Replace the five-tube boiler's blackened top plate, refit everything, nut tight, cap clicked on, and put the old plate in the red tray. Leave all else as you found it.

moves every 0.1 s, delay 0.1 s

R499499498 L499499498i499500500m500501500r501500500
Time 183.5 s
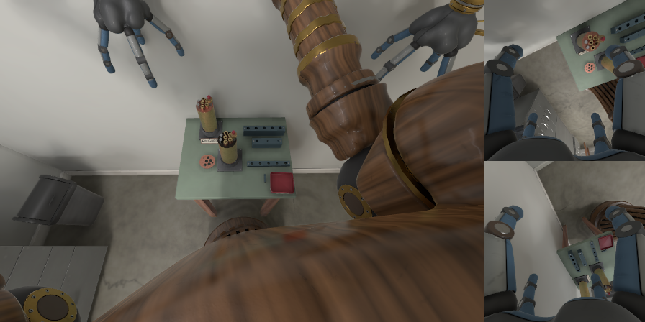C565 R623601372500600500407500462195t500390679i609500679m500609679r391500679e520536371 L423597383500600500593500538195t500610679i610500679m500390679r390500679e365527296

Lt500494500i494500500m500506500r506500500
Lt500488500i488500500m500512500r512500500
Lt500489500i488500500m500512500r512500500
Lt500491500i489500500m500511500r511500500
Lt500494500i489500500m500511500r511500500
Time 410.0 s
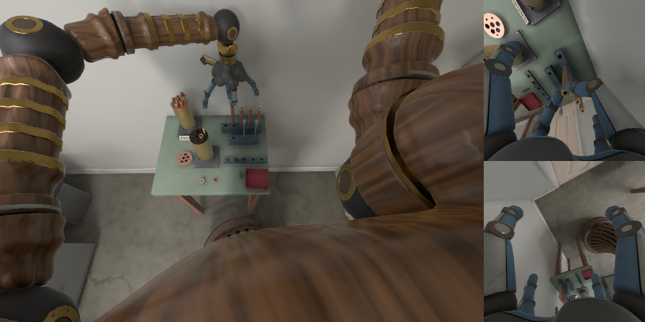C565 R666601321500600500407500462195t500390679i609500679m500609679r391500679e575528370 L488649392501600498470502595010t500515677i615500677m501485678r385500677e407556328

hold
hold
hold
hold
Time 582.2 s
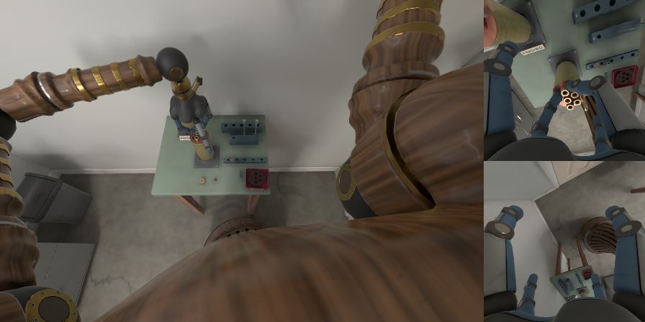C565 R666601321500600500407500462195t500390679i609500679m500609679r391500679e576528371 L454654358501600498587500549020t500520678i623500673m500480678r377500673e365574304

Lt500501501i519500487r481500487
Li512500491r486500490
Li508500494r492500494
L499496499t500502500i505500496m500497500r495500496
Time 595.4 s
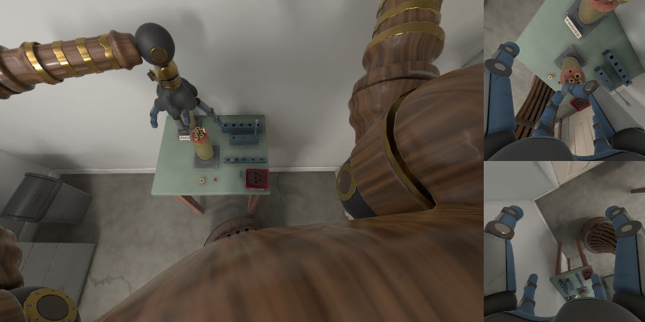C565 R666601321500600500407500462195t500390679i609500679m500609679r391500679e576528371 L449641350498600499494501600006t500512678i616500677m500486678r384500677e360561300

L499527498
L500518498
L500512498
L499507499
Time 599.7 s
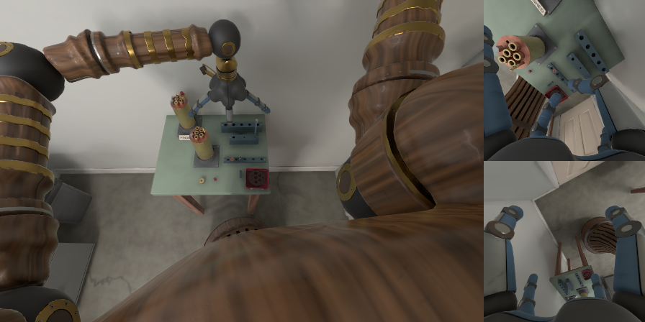C565 R666602321500600500407500462195t500390679i609500679m500609679r391500679e576528371 L496644368498600499492501600027t500524678i645500658m500477679r354500658e401566326

L549510516
L541512515501499498500
L528520510
L514523505
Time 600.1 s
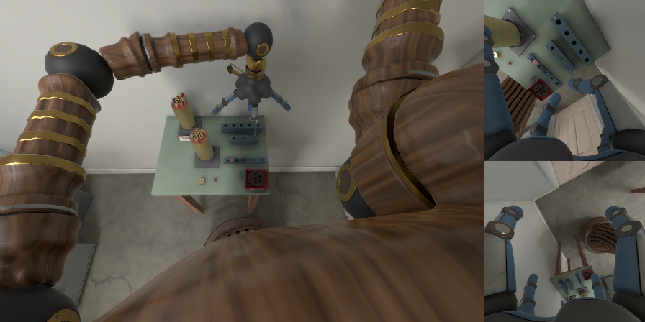C565 R666602321500600500407500462195t500390679i609500679m500609679r391500679e575528371 L512649374499600499492501600027t500524678i645500658m500477679r354500658e419570331

L504519501
L499511499
L498504498
L499500498501500500500
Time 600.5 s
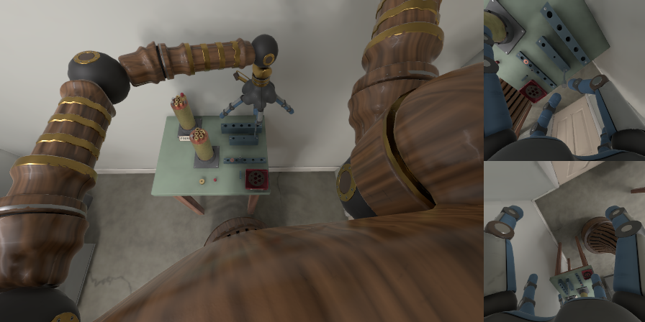C565 R666602321500600500407500462195t500390679i609500679m500609679r391500679e575528371 L515656375500600499492501600027t500524678i645500658m500477679r354500658e421573331

hold
hold
hold
hold
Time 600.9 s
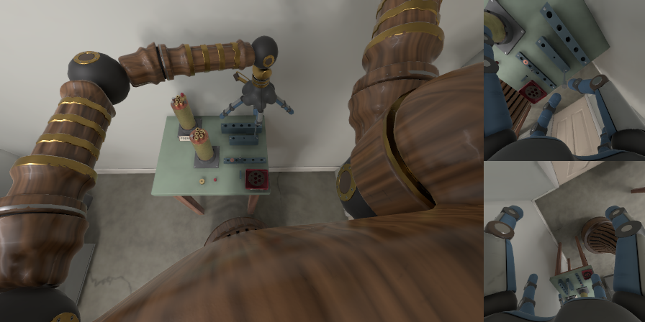C565 R666602321500600500407500462195t500390679i609500679m500609679r391500679e575528371 L515656375500600500492500600027t500524678i645500658m500477679r354500658e420573331

L499500498500494500500
L499501498500488500500
L500502498500484500500
L500502498500482500500
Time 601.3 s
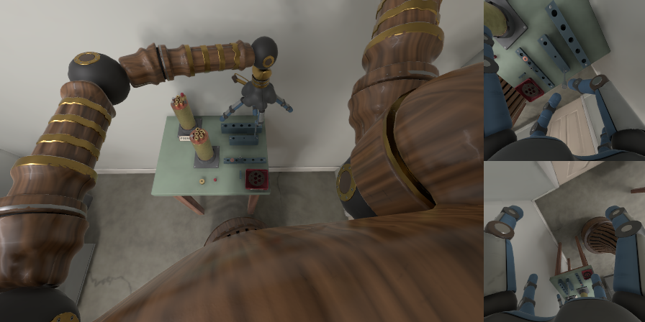C565 R666602321500600500407500462195t500390679i609500679m500609679r391500679e575528371 L515657375500600500473500596027t500524678i645500658m500477679r354500658e421573331

L500503498500482500500
L500503498501482500500
L500505498501483500500
L499506498500486500500
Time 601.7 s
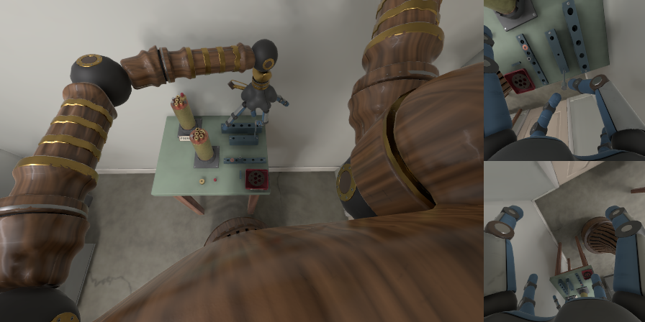C565 R666602321500600500407500462195t500390679i609500679m500609679r391500679e575528371 L515659375500600500451500587027t500524678i645500658m500477679r354500658e421575331

L499507498500492500500
L500507499
L500504499
L499501498
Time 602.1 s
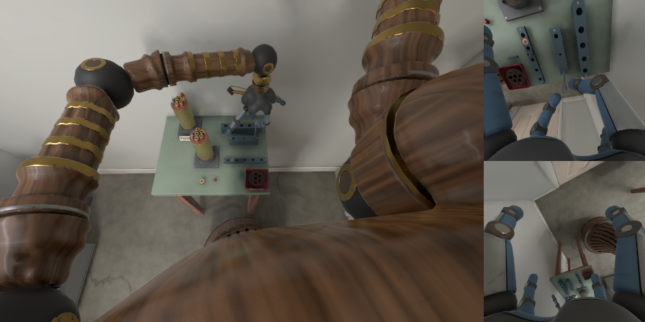C565 R666602321500600500407500462195t500390679i609500679m500609679r391500679e575528371 L515662375500600500445500583027t500524678i645500658m500477679r354500658e421576331

hold
hold
Lt500498500m500502500
Lt500496500m500505500
hold
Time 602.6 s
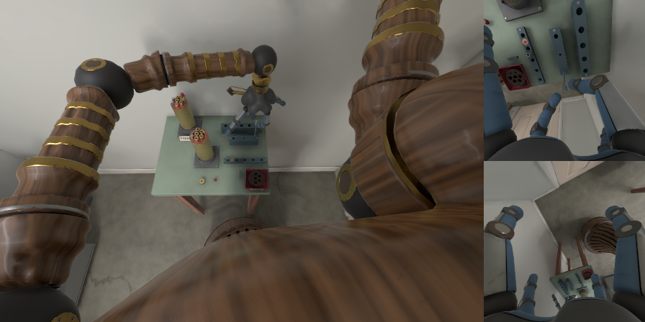C565 R666602321500600500407500462195t500390679i609500679m500609679r391500679e575528371 L515662375500600500445500583022t500521678i645500658m500480679r354500658e421576331

Lt500496500m500505500
Lt500496500m500505500
Lt500496500m500505500
Lt500496501m500505500
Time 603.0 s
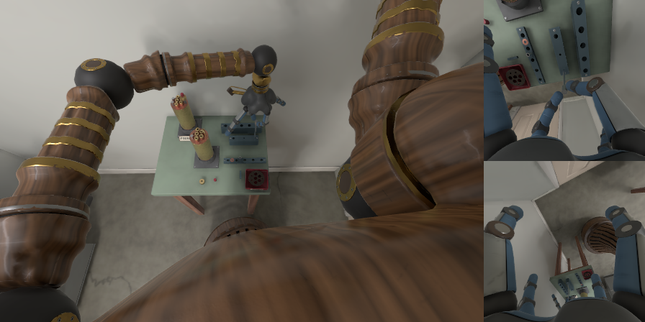C565 R666602321500600500407500462195t500390679i609500679m500609679r391500679e575528371 L515662375500600500445500583012t500516679i645500658m500485679r354500658e421576331

Lt500496501m500506500
Lt500495500m500506500
Lt500495496i498500502m500509494r502500502
Lt500488491i495500504m500518487r508500506
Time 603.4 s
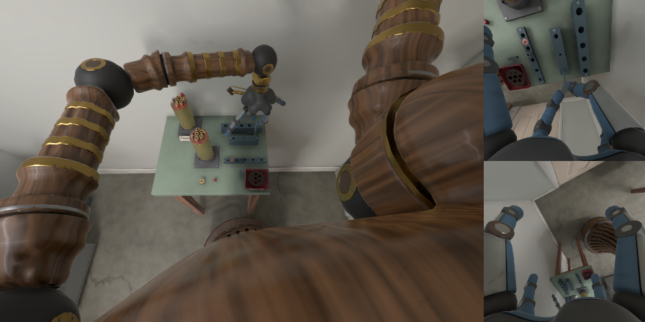C565 R666602321500600500407500462195t500390679i609500679m500609679r391500679e575528371 L515662375500600500445500583008t500515680i645500658m500487680r354500658e421576331

Lt500483488i492500506m500525481
Li492500506m500523484r508500506
Li492500506r508500506
Li492500505r508500505
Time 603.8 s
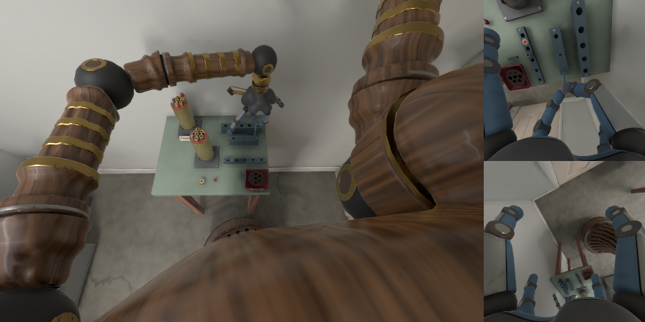C565 R666602321500600500407500462195t500390679i609500679m500609679r391500679e575528371 L515662375500600500445500583006t500514678i635500665m500488678r365500666e421576331

Li492500505r508500505
Li492500505r508500505
L499498499i493500504r508500505
L499493499i494500504r508500504
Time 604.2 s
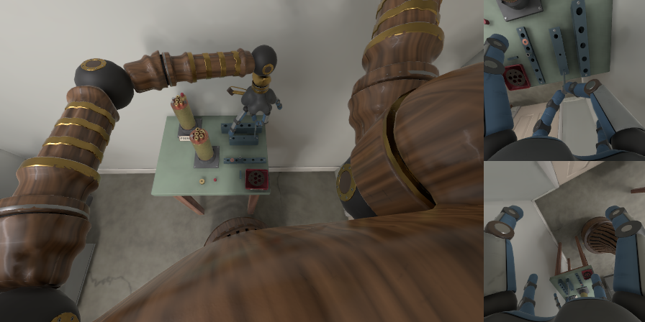C565 R666602321500600500407500462195t500390679i609500679m500609679r391500679e575528371 L515662375500600500445500583006t500514678i626500671m500488678r375500672e421576331

L500486498i494500504r508500504
L500478498i495500503r507500504
L499470499i493500504r505500503
L499460499i493500503m499523485r504500502
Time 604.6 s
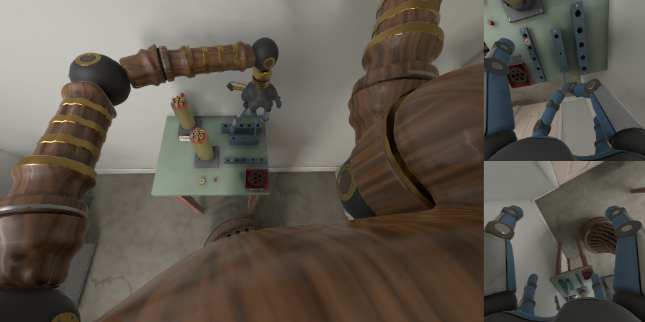C565 R666602321500600500407500462195t500390679i609500679m500609679r391500679e575528371 L515651375500600500445500583006t500514678i620500675m500488678r383500676e420571331

L499452498500501500500
L500448498499502500500e502479501
L499449498499503500500
L498454498500505500500
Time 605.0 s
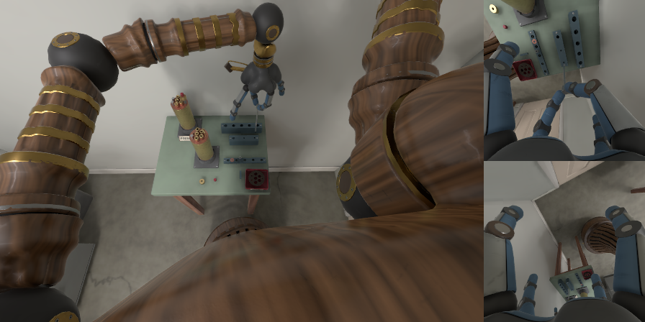C565 R666601321500600500407500462195t500390679i609500679m500609679r391500679e575528371 L515632375500600500447500585006t500514678i615500677m500488678r385500677e419561331

L496459498500507500500
L493467496500510500500
L488474495500512500500
L481478493500513500500
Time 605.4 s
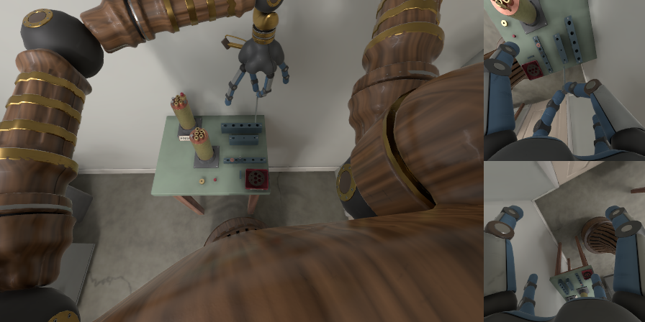C565 R666602321500600500407500462195t500390679i609500679m500609679r391500679e575528371 L512617374500600501460499592006t500514678i615500677m500488678r385500677e416553330

L475478491499514500500
L469477490499514500500
L465478488500515500500
L460478487500515501500
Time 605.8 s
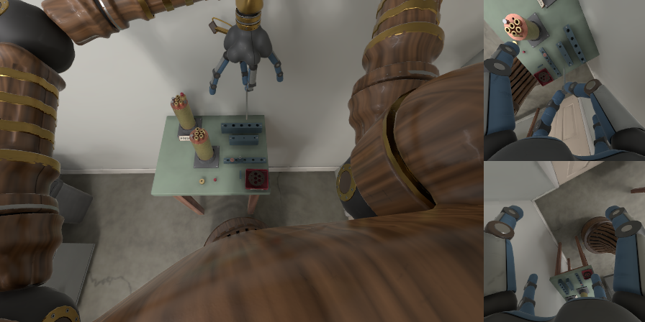C565 R666601321500600500407500462195t500390679i609500679m500609679r391500679e575528370 L499608370501600501481500598006t500514678i615500677m500488678r385500677e404548326

L458477486500514501500
L457478485499514500500e466496485
L456478486499514500500e466495483
L455478486499514500500e466480478
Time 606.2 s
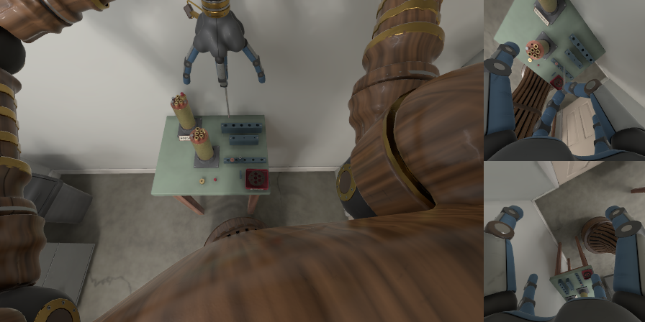C565 R666601321500600500407500462195t500390679i609500679m500609679r391500679e576528370 L479597364501600501506499600006t500514678i615500677m500488678r385500677e388544319

L455480486499514501500e466479476
L457487485500514501500e468493478
L460495486500514500500e470504480
L463500488499513500500e474500480
